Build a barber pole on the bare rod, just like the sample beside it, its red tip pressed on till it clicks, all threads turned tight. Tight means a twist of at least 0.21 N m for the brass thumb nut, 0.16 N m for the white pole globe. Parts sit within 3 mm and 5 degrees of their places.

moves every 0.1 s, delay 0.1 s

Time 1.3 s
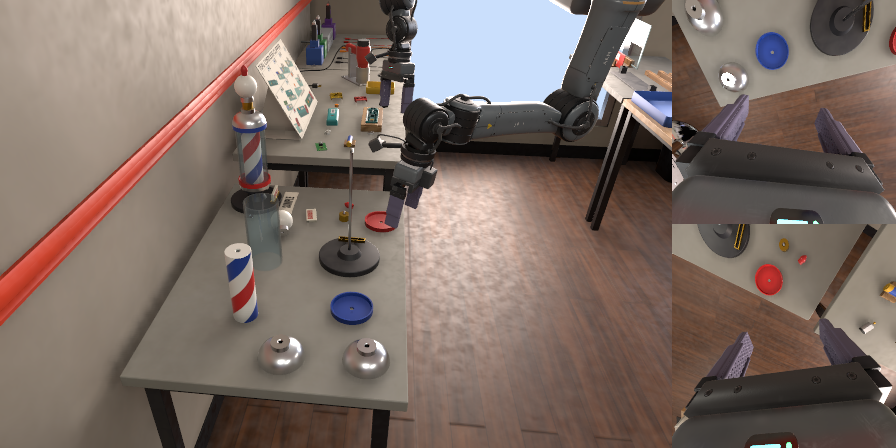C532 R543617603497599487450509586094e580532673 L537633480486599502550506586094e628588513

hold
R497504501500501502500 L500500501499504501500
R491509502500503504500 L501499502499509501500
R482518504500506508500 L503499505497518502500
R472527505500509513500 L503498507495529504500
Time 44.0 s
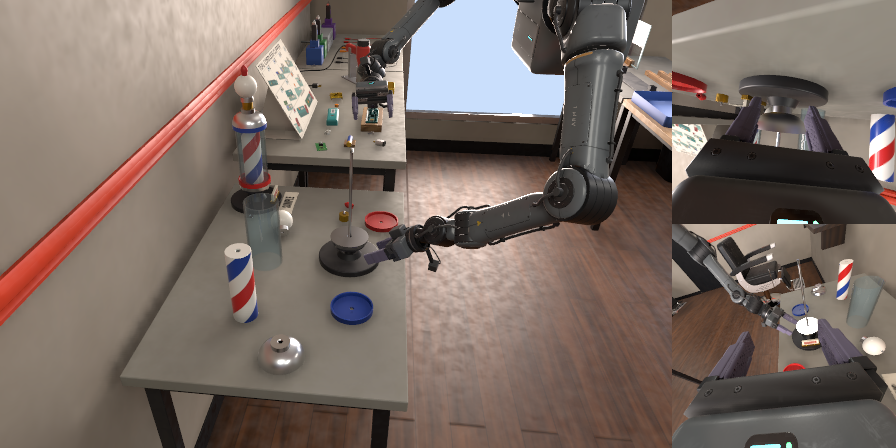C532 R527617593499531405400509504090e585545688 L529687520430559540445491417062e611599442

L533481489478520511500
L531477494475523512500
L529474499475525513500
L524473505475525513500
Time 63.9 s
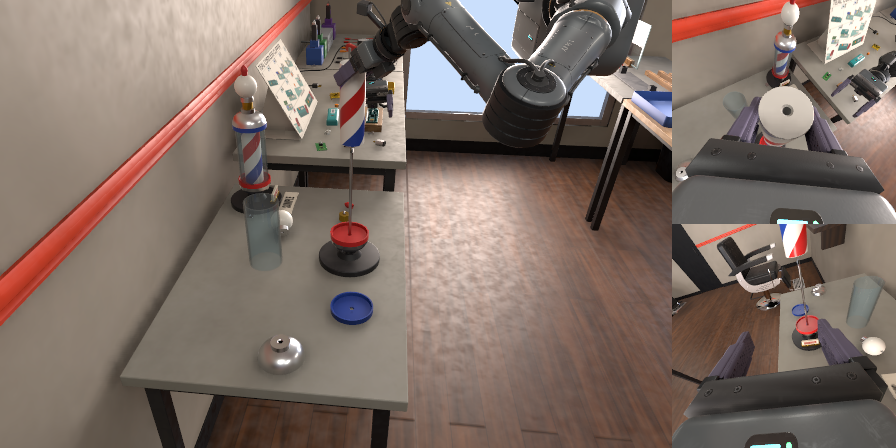C532 R527617593499531405400509504090e585545688 L508574533447562558573500568060e570554427

hold
L500503500
L501507501
L501507500
L500505500
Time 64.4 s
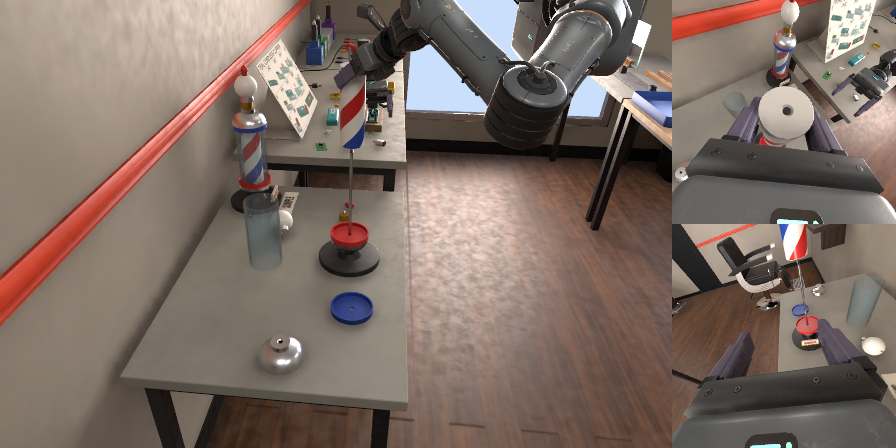C532 R527617593499531405400509504090e585545688 L508576533447562558573499568060e571554427

L500505500
L500506500
L500505500
L500504500
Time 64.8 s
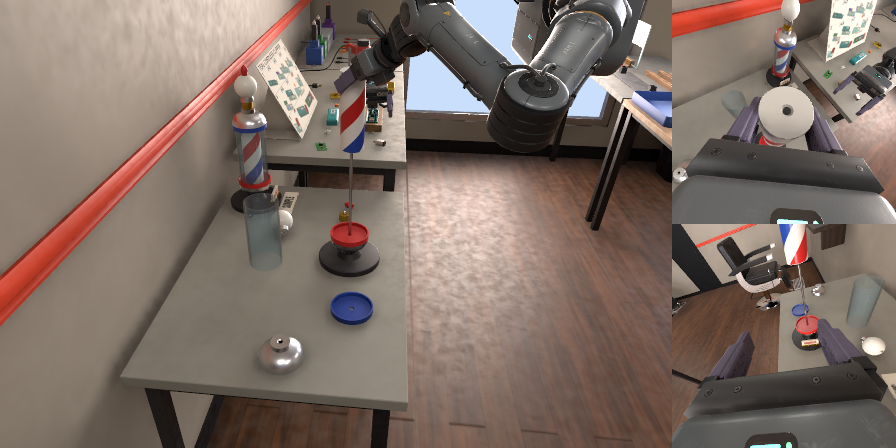C532 R527617593499531405400509504090e585545688 L508578533447562558573500568060e572555426

L500502500
hold
hold
L500508501
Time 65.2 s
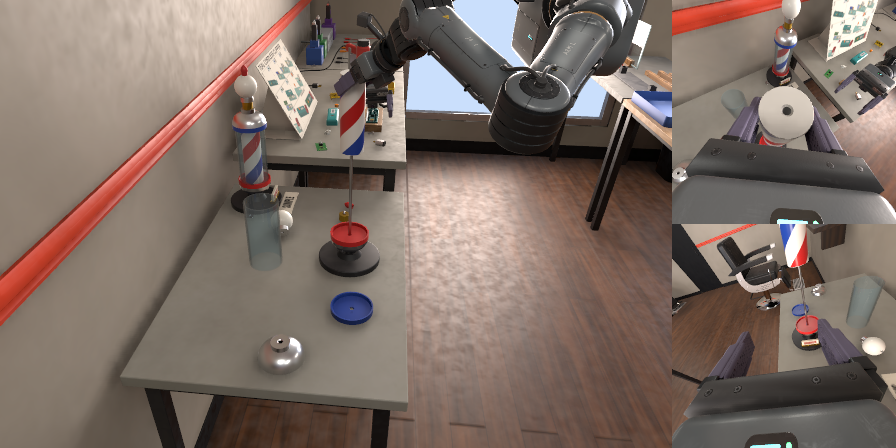C532 R527617593499531405400509504090e585545688 L508579533447562558573500568060e572556426

L500519501
L501532500
L501541499
L500545500e514513497
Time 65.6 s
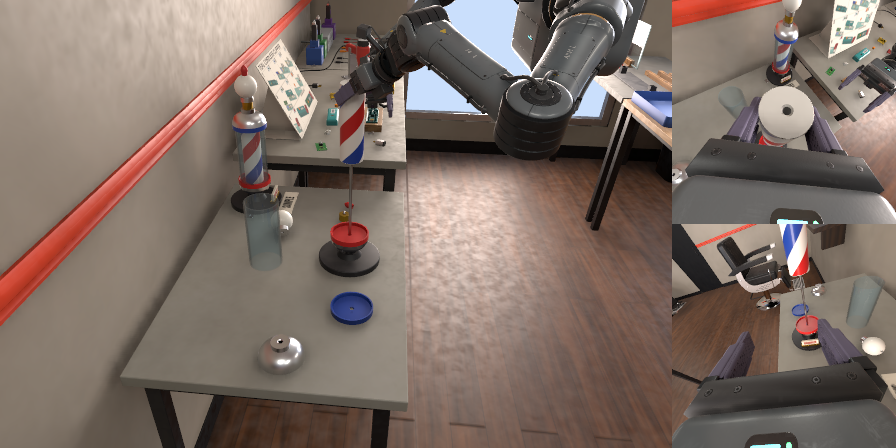C532 R527617593499531405400509504090e585545688 L508590533447562558573500568060e577561425

L500546500
L500547499
L501548499
L500549500
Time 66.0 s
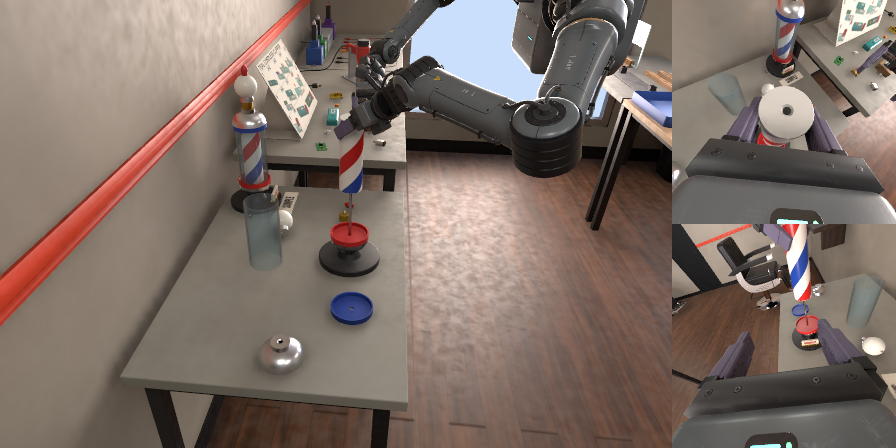C532 R527617593499531405400509504090e585545688 L508611533447562558573500568060e582568426

L500548500
L500545500
L501541500
L501530500
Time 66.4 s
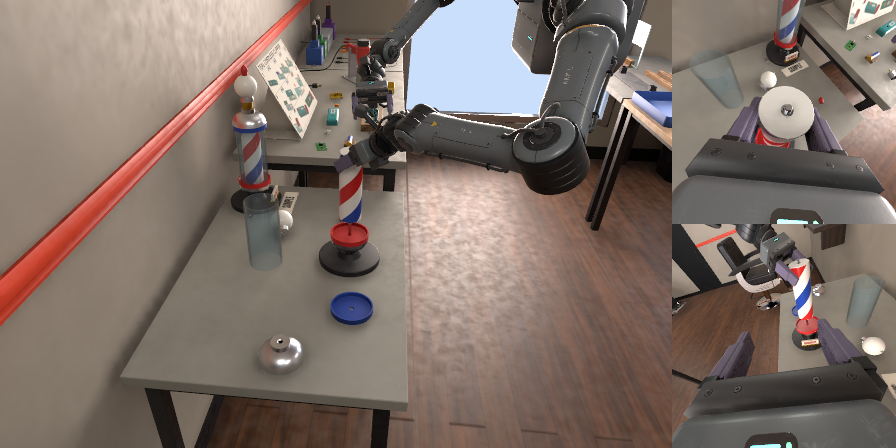C532 R527617593499531405400509504090e585545688 L508632533447562558573500568060e586576429

L500520500
L500512499
L500507500500500500528
hold
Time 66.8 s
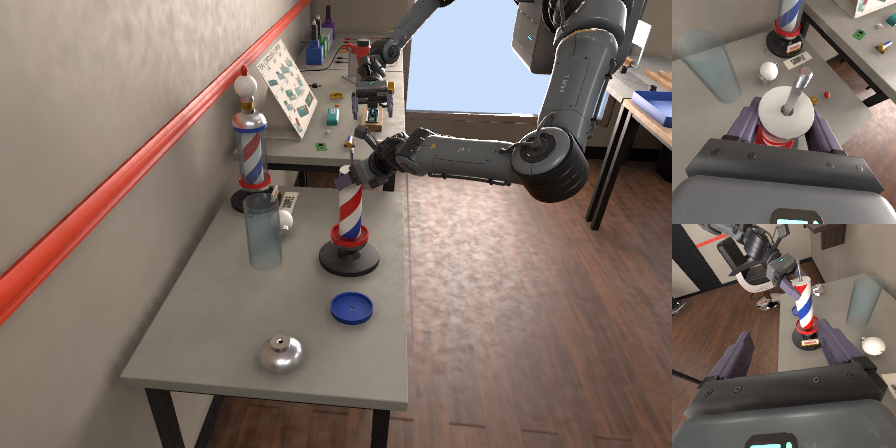C532 R527617593499531405400509504090e585545688 L508640533447562558573500568060e587579431

hold
hold
hold
hold
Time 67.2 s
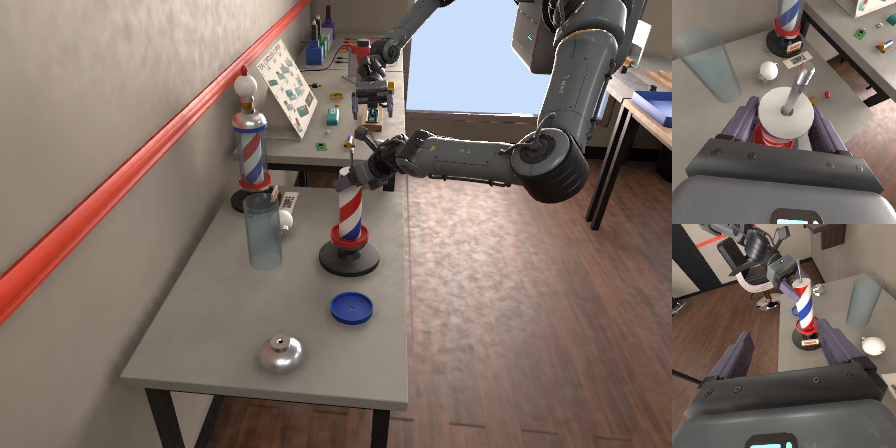C532 R527617593499531405400509504090e585545688 L508640533447562558573500568083e587579431

hold
hold
L504498496
L509496491
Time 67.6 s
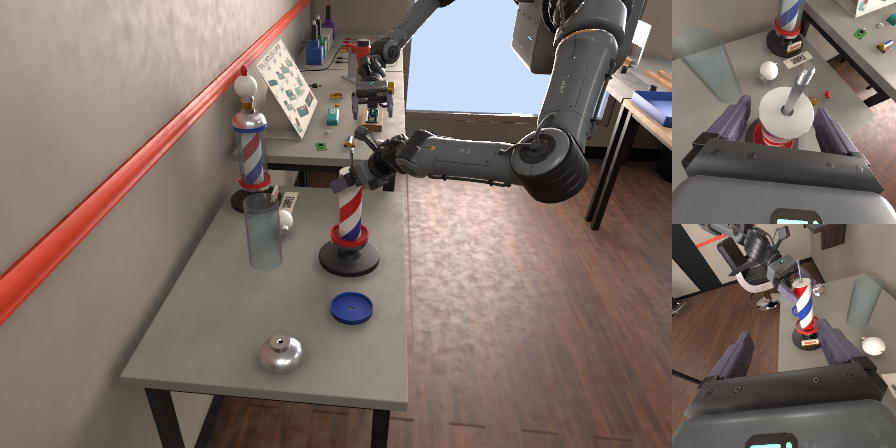C532 R527617593499531405400509504090e585545688 L509640532447562558573500568088e587578430

L515493483
L519491476500500500506
L519493469
L515498465
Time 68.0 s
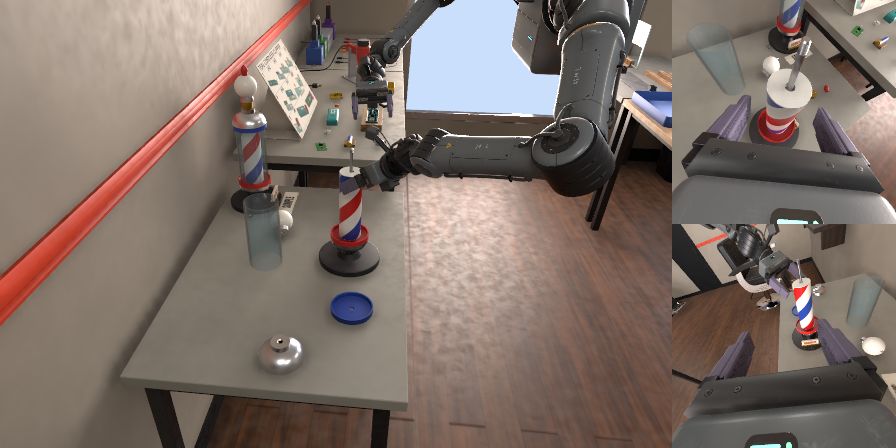C532 R527617593499531405400509504090e585545688 L516637522447562558573500568088e594569422

L504504462
L492511461
L479517467501497501500
L468519474501495502500
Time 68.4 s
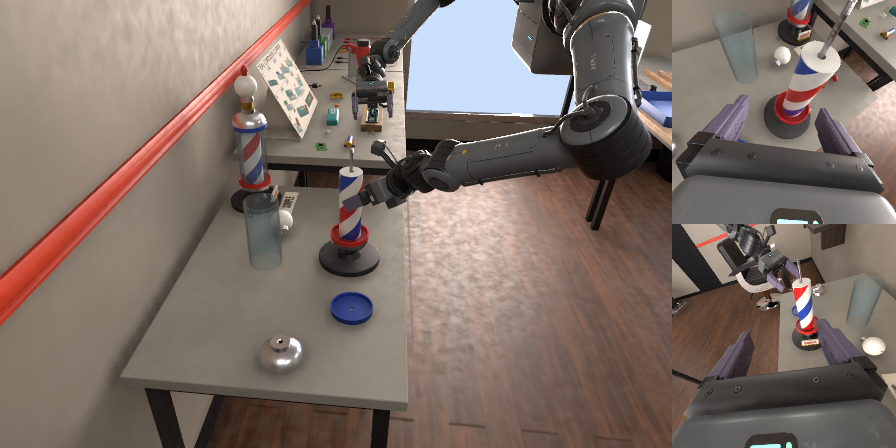C532 R527617592499531405400509504090e585545688 L513641506445561557572500569094e597562417

L461520485501493503500
L457519493502492503500
L456518502502492503500
L456516508502492503500
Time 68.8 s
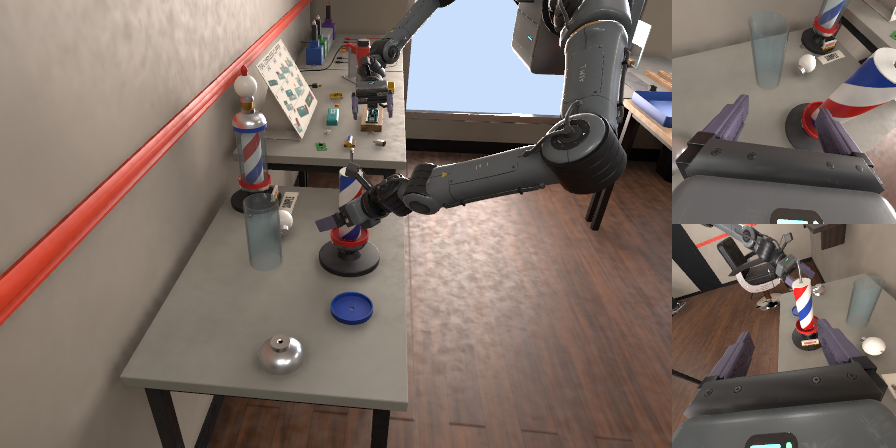C532 R527617592499531405400509504090e585545688 L495650502437557552564501577094e592574425

L455514515502492503500
L456513520502491503500
L459511524502492503500
L463509525502493502500
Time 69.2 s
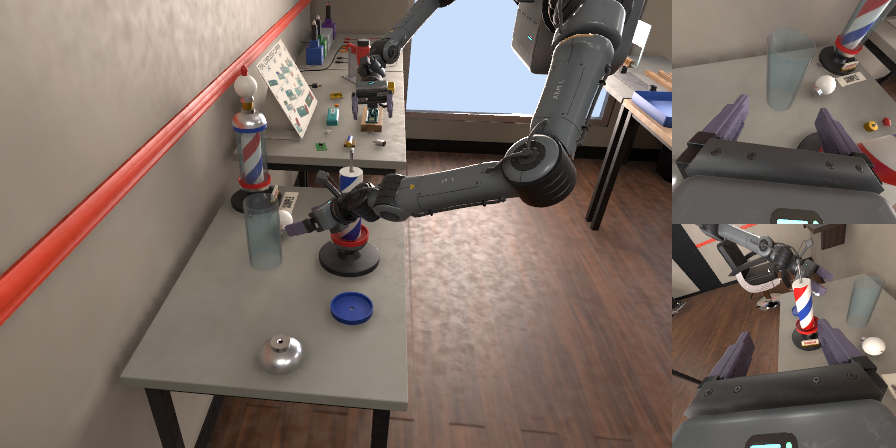C532 R527617593499531405400509504090e585545688 L476655510428552546554500584094e583586439

L468507524501494502500
L473506522501496502500
L481504517
L488502511
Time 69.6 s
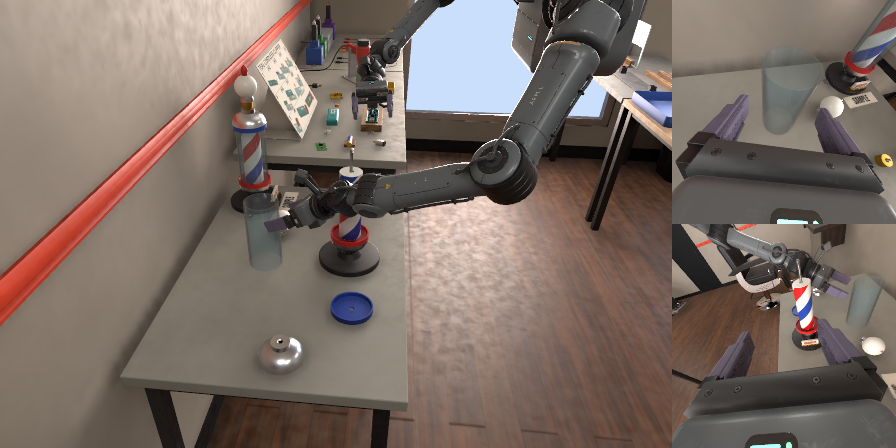C532 R527617593499531405400509504090e585545688 L464658519425550543549500587094e575592452

L494501506
L498501503
hold
hold
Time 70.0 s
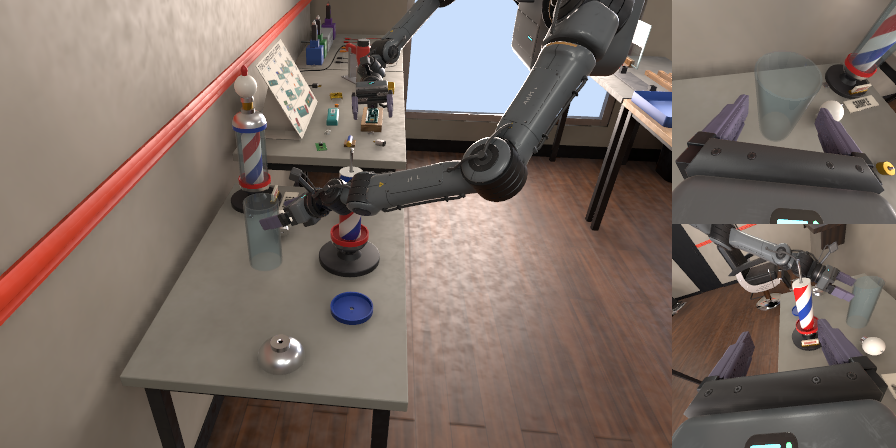C532 R527617593499531405400509504090e585545688 L462659521425550543549500587094e573592455

L496499502
L492500505
L486499510
L481500512
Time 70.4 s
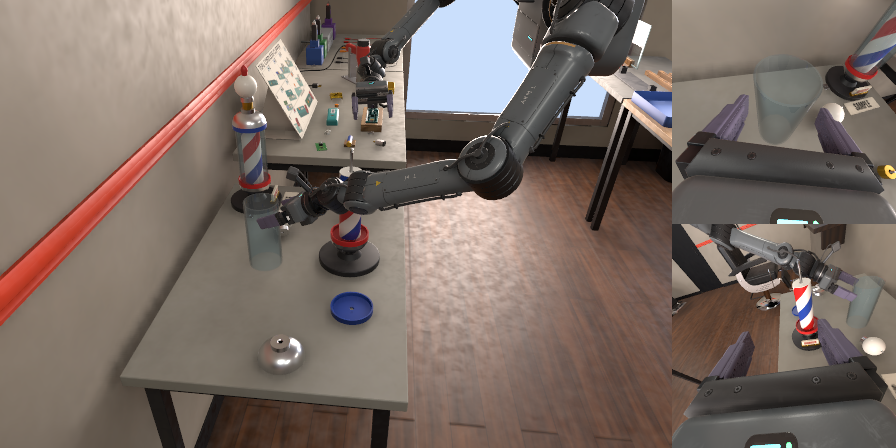C532 R527617593499531405400509504090e585545688 L458658523424550543549500587094e570593458

L480500511
L483500510
L489500507
L494500504
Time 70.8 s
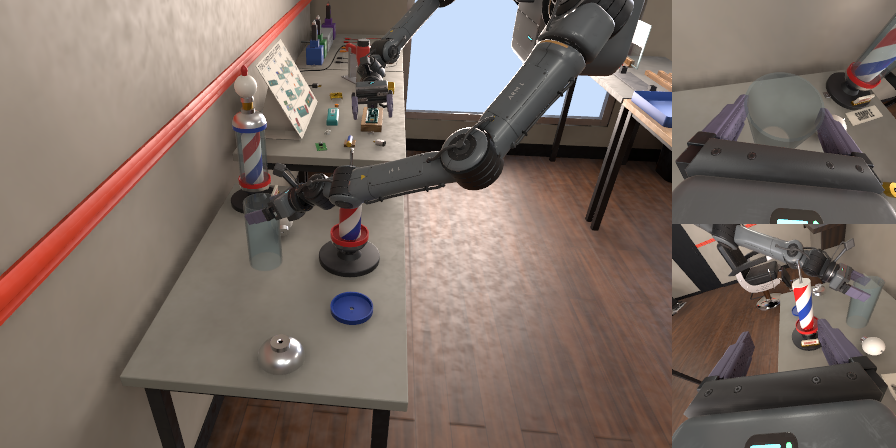C532 R527617593499531405400509504090e585545688 L451658527424550543549500587094e565592466

hold
L499500500
L500500500500500500492
hold
hold
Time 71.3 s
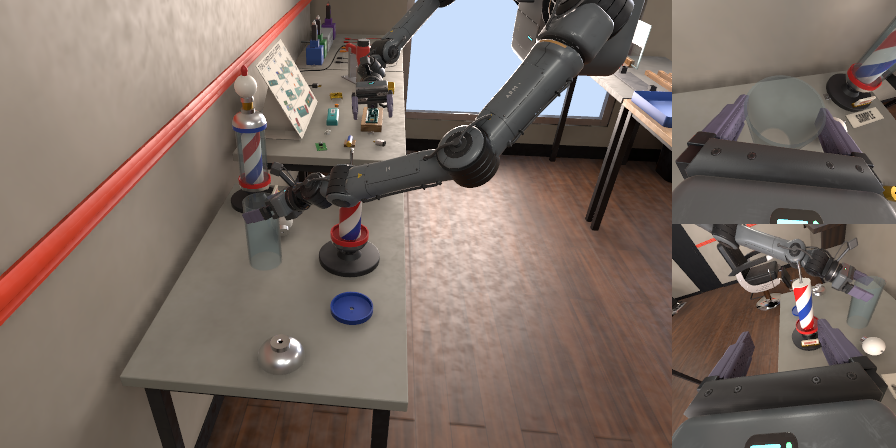C532 R527617593499531405400509504090e585545688 L450658528425550543549500587094e564592466

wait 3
L500500500500500500493
hold
hold
L500496500
L500491500500500500504
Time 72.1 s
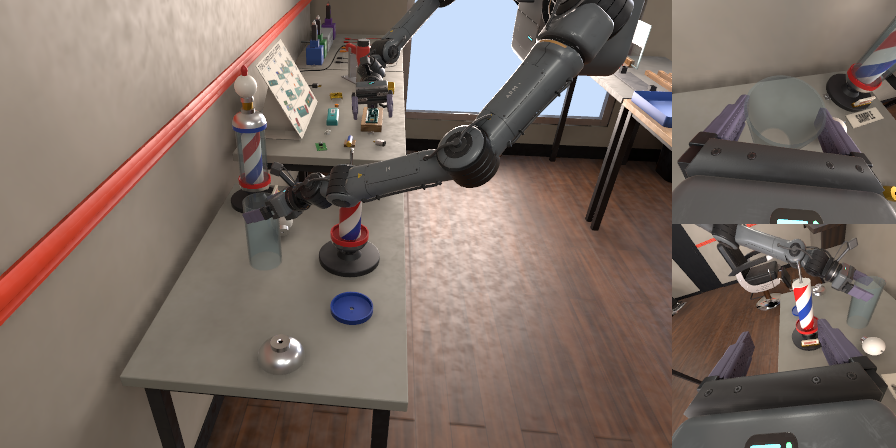C532 R527617593499531405400509504090e585545688 L450658528425550543549500587092e564592466

L501479500
L503468500500501500500
L507458500500503500500
L511452501500504500500
